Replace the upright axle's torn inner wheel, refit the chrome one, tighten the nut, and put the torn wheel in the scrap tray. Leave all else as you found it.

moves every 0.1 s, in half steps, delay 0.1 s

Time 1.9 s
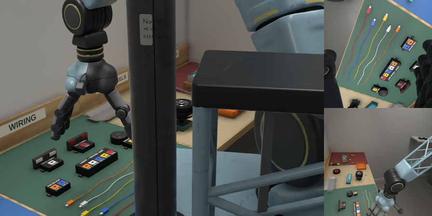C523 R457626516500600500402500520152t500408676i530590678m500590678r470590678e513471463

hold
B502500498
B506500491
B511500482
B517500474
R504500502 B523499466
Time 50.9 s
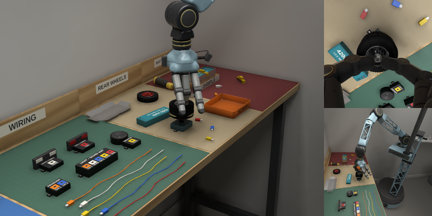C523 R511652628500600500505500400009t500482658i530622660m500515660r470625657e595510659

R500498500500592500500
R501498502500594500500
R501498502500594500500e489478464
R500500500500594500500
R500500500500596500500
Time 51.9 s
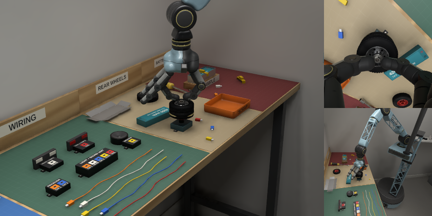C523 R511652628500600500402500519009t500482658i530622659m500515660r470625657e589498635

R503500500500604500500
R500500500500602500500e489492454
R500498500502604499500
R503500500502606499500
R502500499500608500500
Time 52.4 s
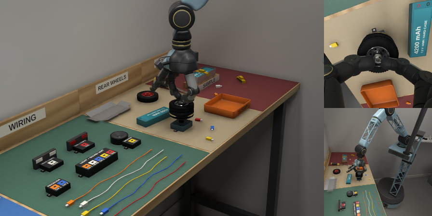C523 R511652628500600500461500592009t500482658i530622659m500515660r470625657e586495621

R502500499500608500500
R501498502502608499500
R500500500502606499500
R500500500503606500500
R502502499503608500500e489504449
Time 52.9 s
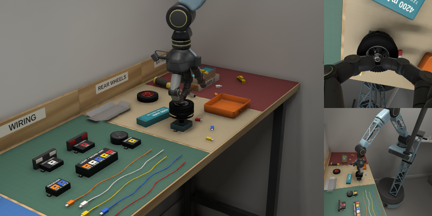C523 R511652628500600500558500581009t500482658i530622659m500515660r470625657e582495606

R502502499500608500500
R502504499500606500500
R502504499502602499500t500501500i500503497m500499500
R500502497502570499500t500504500m500495500
R500500500500530500500t500505500
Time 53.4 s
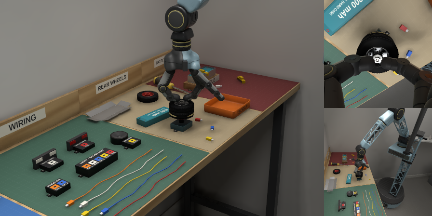C523 R512653627500600500600500497009t500483658i530622660m500515660r470625657e579497593

Rt500505500i500503497m500494500
R501500502500498500500t500501500m500499499
R502500499500466500500t500501499i500503498m500497498
R500502500500426500500t500503497i500499500m500494496r500496503
R501500502500402500500i500495504m500493496r500492506
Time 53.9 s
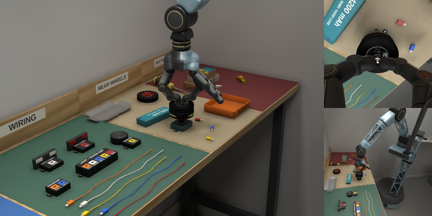C523 R511653628500600500600500508003t500485658i530622659m500512660r470624657e580496597

R501500502500394500500t500504497i500492506r500493506
R500500500498392501500t500505497i500492506m500492496r500492506
R498500501498392501500i500492506r500492506
R498500501498392501500i500492505r500492506
R498500501500392500500i500492505r500492505
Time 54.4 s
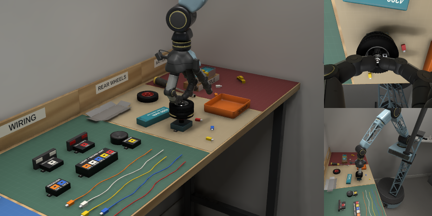C523 R512653628500600500547500588003t500485658i530611667m500512660r470612667e583495611

R499500498500392500500i500492505r500492505
R499500498498392501500i500492505r500493504
R499500498497392500500i500492504r500493504
R499500498499392498500e512510562
R499500498500394500500
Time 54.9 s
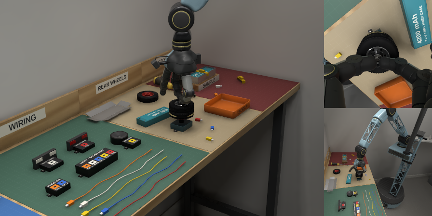C523 R511653628500600500449500586003t500485658i530599675m500512660r470601674e586496625

R499500498498396501500i500497501r500497501
R500500497498398501500
R500500497500398500500
R500500497499398498500r500497501
R500500497499400498500
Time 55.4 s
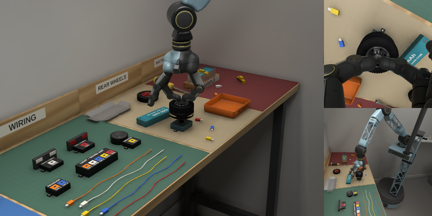C523 R511653628500600501400500506003t500485658i530595676m500511660r470597675e590500639

R502500499498402501500
R502500499498404501500
R502500499500406500500e513528550
R502500499500406500500
R502500499499406498500
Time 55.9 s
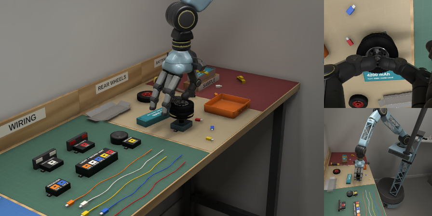C523 R511653628500600500434500425002t500485658i530595676m500511660r470595676e594506652

R502500499499406498500
R502500499500408500500
R502500499500408500500
R500500500500410500500
R500500500498412501500
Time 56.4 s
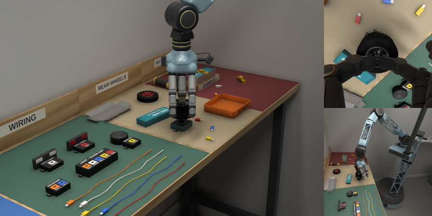C523 R512653628500600500516500401002t500485658i530595676m500511660r470595676e596513662

R500500500498412501500e509534537
R500500500500412500500
R500502500500412500500
R500500500500414500500
R500500500500414500500e508532529
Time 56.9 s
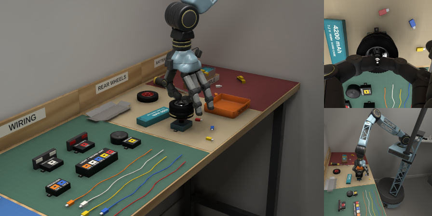C523 R512653628500600500584500445002t500485658i530595676m500511660r470595676e599521670

R500500500500416500500
R500500500500444500500
R500502500500478500500
hold
hold
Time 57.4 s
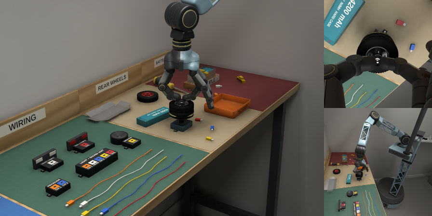C523 R512653628500600500600500492002t500485658i530595676m500511660r470595676e600525674

Rt500504497m500493497
Rt500502499m500497499
Rt500499500m500501500
hold
Rt500498500m500501500
R502500499t500498500m500502500
Rt500497500m500503500
Rt500499500i500505497m500503500r500505497
R500500500500502500500i500516491r500516491
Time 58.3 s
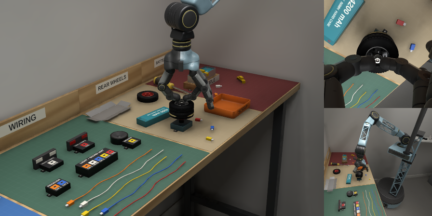C523 R512653628500600500600500492008t500483658i530595676m500514660r470595676e600525674

R500498500500530500500i500517491r500520488
R502496499500564500500i500520487r500517489
R502494499500582500500i500515489r500512492e495474479
R500494500500586500500r500508494
R500498500500586500500i500506495r500507495
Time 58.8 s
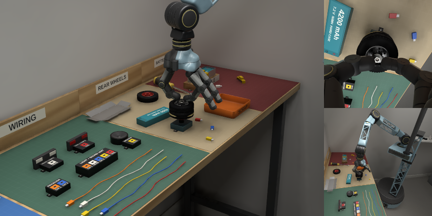C523 R512653628500600500585500447009t500483658i530620660m500515660r470619662e599520670

R499496498500588500500r500505496
R500498500500588500500e492474471
R500498500500588500500
R500500500500588500500r500501499
R500498500500590500500
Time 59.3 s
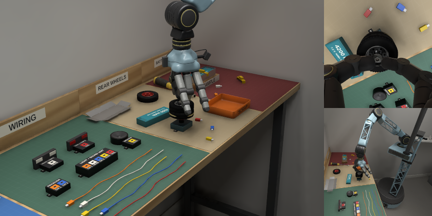C523 R511652628500600500518500402009t500483658i530624657m500515660r470623659e596512661

R501500502500592500500
R500500500500592500500e490476465
R500500500502594499500
R500498500502594499500
R500498500500594500500
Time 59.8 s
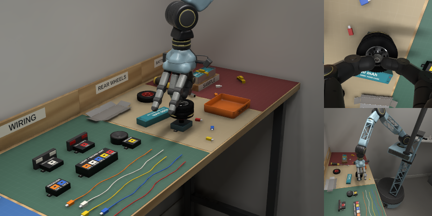C523 R511652628500600500436500423009t500483658i530624657m500515660r470623659e593505650

R500498500500596500500
R501500502500596500500
R500500500500598500500
R501500502500600500500
R501498502500602500500e489484456
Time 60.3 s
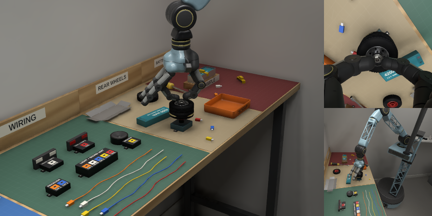C523 R511652628500600500400500504009t500483658i530624657m500515660r470623659e590499637

R500498500500602500500
R502500499500602500500
R502500499502602499500
R502498499502602499500
R501498502503602500500
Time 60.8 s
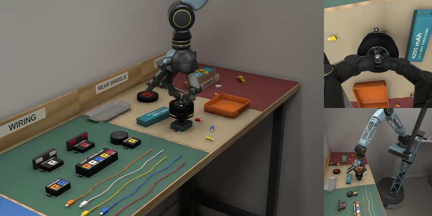C523 R511652628500600500447501585009t500483658i530624657m500515660r470623659e586496624

R503500500501604502500
R502500499500606500500e490496451
R500500500502608499500
R501500502502608499500
R502500499502608499500
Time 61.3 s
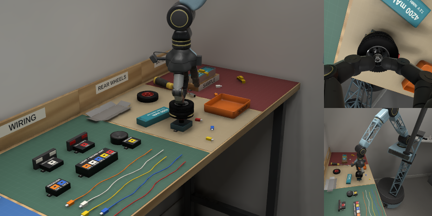C523 R511652628500600500543500590009t500483658i530624657m500515660r470623659e583495609

R502502499501608502500
R502504499503606500500e489506449
R502504499502604499500
R500502500500600500500t500501500m500498500
R500502500500568500500t500505500m500495500
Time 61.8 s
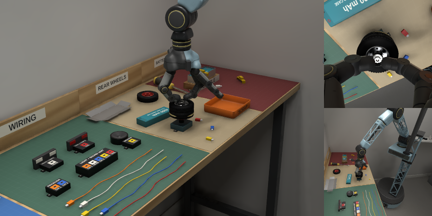C523 R511653628500600500599500513009t500483658i530624657m500515660r470623659e580496596

R502500499502528499500m500495500
Rt500505500m500494500
R502500499500498500500t500500499m500498498
Rt500502498i500497502m500495497r500499500
R501502502500496500500i500493506m500495496r500497503
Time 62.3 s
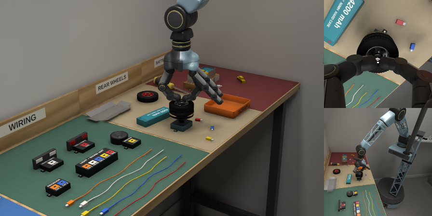C523 R511653628500600500600500491003t500485658i530624657m500511660r470623659e580497594

R501500502500464500500t500503498i500493506r500496503
R501500502500424500500i500494505r500497502
R501500502500400500500t500504498i500492506m500494497r500496503
R500500500500392500500i500492506m500493497r500492506
R500500500498392501500t500505497i500492505r500492506
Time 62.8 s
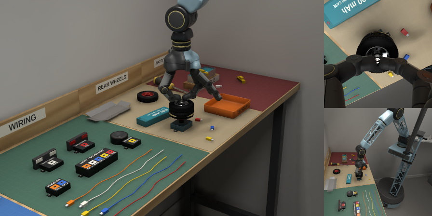C523 R512653628500600501588499547003t500485658i530614666m500511660r470616664e582495603

R500500500497392500500i500492505m500492496r500492505
R500500500499392498500i500492505r500493504
R500502500500392500500i500492505r500494504
R500502500498392501500i500493504r500493504
R499500498498392501500e515506566
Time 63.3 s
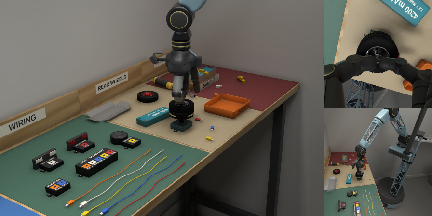C523 R511653628500600501506499600003t500485658i530601674m500511660r470605672e585495617

R499500498497392500500r500498501
R499500498497394500500i500498500r500498501
R499502498498396501500
R499502498498396501500i500498501r500498501
R500500497500396500500
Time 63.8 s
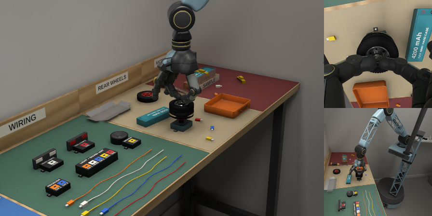C523 R511653628500600500419500559003t500485658i530597675m500511660r470599675e588498633

R500500497500398500500
R500502497500400500500
R500502497499400498500
R500502497499402498500
R500502497497404500500
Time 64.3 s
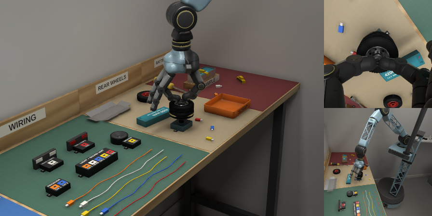C523 R511653628500600501406500467003t500485658i530596676m500511660r470599675e591503645

R502502499498406501500
R502502499500406500500e513528550
R502502499500406500500
R502502499499406498500
R502500499500408500500
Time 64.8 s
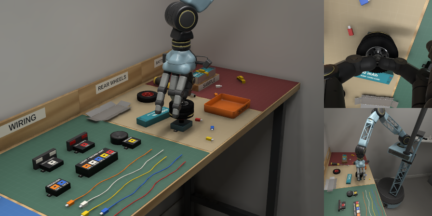C523 R511653628500600500466500406003t500485658i530596676m500511660r470599675e595510657

R502502499500408500500
R503502500500410500500
R502502499500412500500
R502500499499412498500e511534536
R501500502499412498500
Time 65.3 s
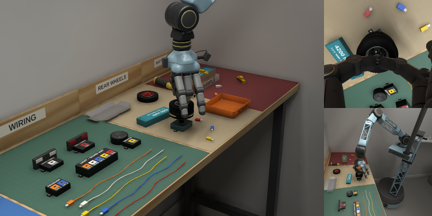C523 R512653628500600500549500413003t500485658i530596676m500511660r470599675e598517666

R501502502500412500500
R502502499500414500500
R501502502500416500500
R501502502500420500500e509530526
R501500502500446500500
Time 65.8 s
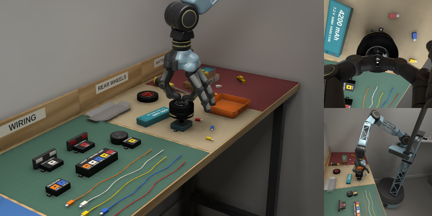C523 R512653628500600500597500476003t500485658i530596676m500511660r470599675e600525673

hold
R500502500
hold
Rt500504497i500499500m500494497r500499500
Rt500502499m500498499
Rt500499500i500501500m500501500r500501500
Ri500501500r500501500
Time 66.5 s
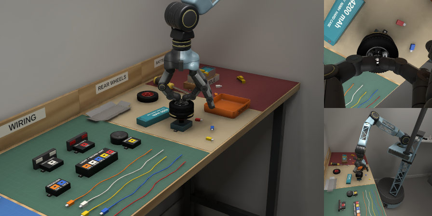C523 R512653628500600500600500491003t500485658i530595676m500511660r470598675e600526674

Rt500498500m500501500
Rt500498500m500502500
Rt500498500m500503500
Ri500503498r500503498
R502498499500504500500i500515491r500513492
R502496499500532500500i500520487r500519487
R502496499500564500500i500518488r500518487
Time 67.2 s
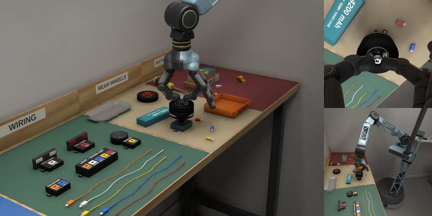C523 R512653628500600500599500487009t500483658i530604671m500515660r470607670e600525673

R499496498500582500500i500515490r500513490
R500496500500588500500r500508494e494472477
R500496500500590500500i500506495
R502498499500590500500e485448447
R502500499500590500500i500502498r500500499e477430419
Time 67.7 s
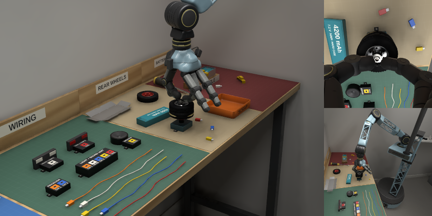C523 R512652628500600500561500421009t500483658i530623658m500515660r470624657e597515665

R499498498500592500500
R498500501500592500500r500502498
R501504504500592500500
R500502500500594500500
R500502497500594500500t500501500m500499500r500503497
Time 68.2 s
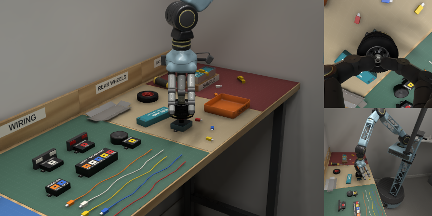C523 R511653628500600500479500402009t500483658i530624657m500515660r470622659e593505650

R500500500502566499500t500504500m500496500
R501500502500528500500t500505500m500495500
R501500502500506500500m500495500
Rt500499500m500499500
Rt500501499i500499501m500496498r500502498
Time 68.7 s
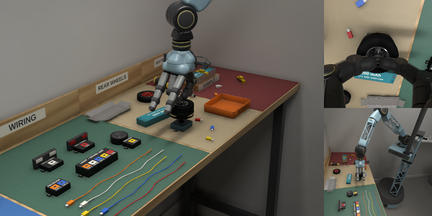C523 R511653628500600500442500418003t500486658i530624657m500512661r470621660e592502645

R502502499500498500500t500502498i500495504m500495496r500499500
R502500499500470500500i500494505m500495497r500498502
R502500499500430500500i500493506r500498502
R501502502500408500500t500504498i500493505m500495498r500499501
R501500502500406500500i500492506m500494498r500497502
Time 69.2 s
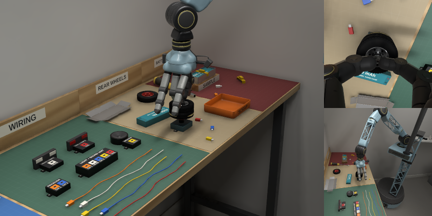C523 R511653628500600500473500404003t500485658i530618662m500511659r470617664e593505651

R500500500500408500500i500492505m500493497r500495503
R502502499500408500500t500505497i500492505r500495504
R502502499500408500500i500492505m500492496r500492505e515540553
R500502500500408500500i500492505r500492505
R501502502497410500500i500492504m500493496
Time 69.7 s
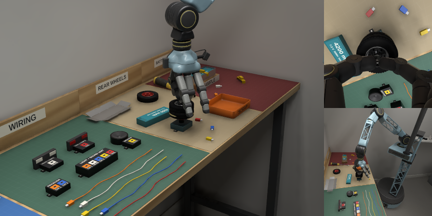C523 R512653628500600500556500417003t500485658i530606670m500511660r470608670e597514663

R500502500500410500500i500492504r500494503
R500502500500412500500i500493504r500494503
R500500500500412500500e511538536
R500500500500434500500r500495503e511538536
R500500500498470501500
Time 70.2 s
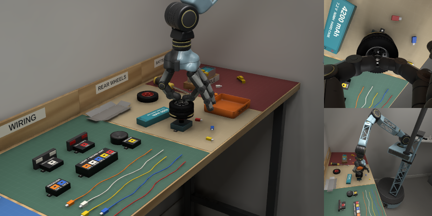C523 R512653628500600500599500485003t500485658i530596676m500511660r470600674e599523672

hold
R500500500500502500500
R500500500
R500498500
R502492499
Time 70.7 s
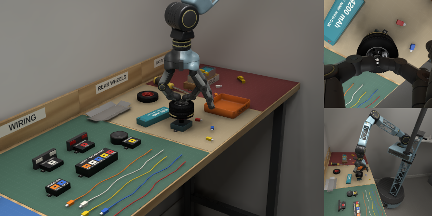C523 R512653628500600500600500492003t500485658i530595676m500511660r470597676e600523672

R502480499
R503466498
R523468501499500498500
R551480506499500496500
R571490511500500493500
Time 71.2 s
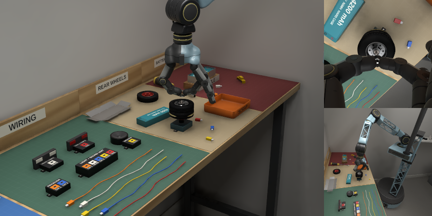C523 R515647628501600500600499491003t500485658i530595676m500511660r470597676e604517673

R583496510500500493500e542478522
R585500509500500493500e545478522
R586500510499500491500
R586500510499500491500
R587500509499500491500
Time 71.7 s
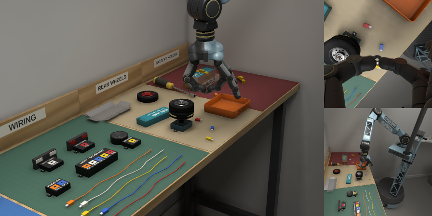C523 R537646631507600500599493491003t500485658i530595676m500511660r470597676e616510678

R579506508499500491500
R565516508500500493500
R541536505
R518554502
R504566499e473546514
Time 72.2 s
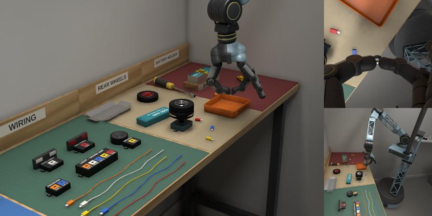C523 R554652632511599499599488491003t500485658i530595676m500511660r470597676e620510680

R500568500499500498500
R501566502
R500562500
R499550498
R502534499
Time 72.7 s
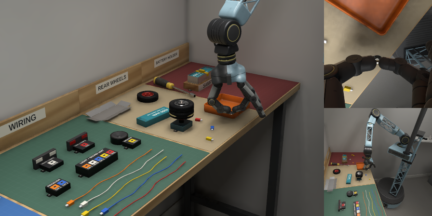C523 R554670632513599499599487491003t500485658i530595676m500511660r470597676e613522683

R502518499
hold
hold
hold
hold
R500502500
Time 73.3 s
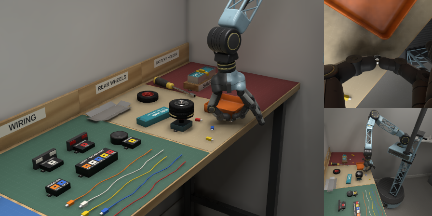C523 R554673632512599499599488491003t500485658i530595676m500511660r470597676e611523682

R500506500
R500512500
R500514500
R500512500
R501508502t500504498m500495498
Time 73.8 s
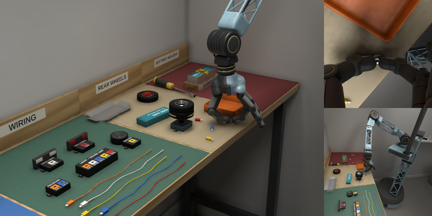C523 R554676632512599499599487491003t500485658i530595676m500511660r470597676e610525683

Rt500501499m500498499
Rt500499500m500501500
R500500500
Rt500498500
Rt500496500i500512493m500505500r500512493
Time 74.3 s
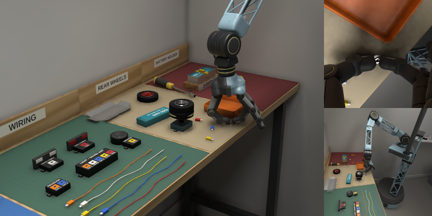C523 R554677632512599499599488491004t500484658i530595676m500512660r470597676e610526683

Rt500497500i500517491r500516491
Ri500520488r500516490
Ri500516489r500513491
Ri500512491
Ri500508493r500507495
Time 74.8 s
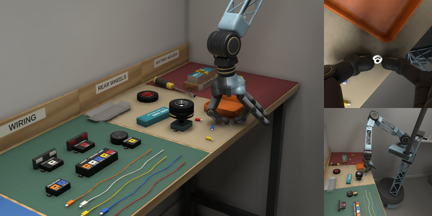C523 R554677632512599499599488491012t500481658i530620661m500516660r470616664e610526683

Ri500505496r500505496
Rr500506495
R500498500r500505495
R500488500501500502500
R502474499r500503497
